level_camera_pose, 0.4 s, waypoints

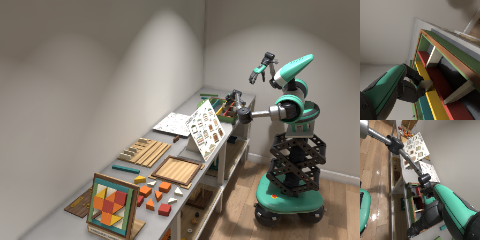R 638 783 2345, 1 100 0, -89 1 -46, 96, tips 15 -12 123, 21 106 124, 4 106 125, -13 107 122, -28 104 102. L 397 1012 2401, -57 78 27, -42 1 -91, 3, tips 15 -37 124, 24 -55 125, 7 -55 125, -10 -43 58, -22 -41 53. Base. Camera 1089, 0 43 90, 100 0 0
R659696836501600500411501454096t500500500i500500500m500500500r500500500l500500500 L599753850443578527458501409003t500500500i500500500m500500500r500500500l500500500 B500500500

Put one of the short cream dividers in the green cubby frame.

L599753850449582525456500410000t500494498i499504499m500503498
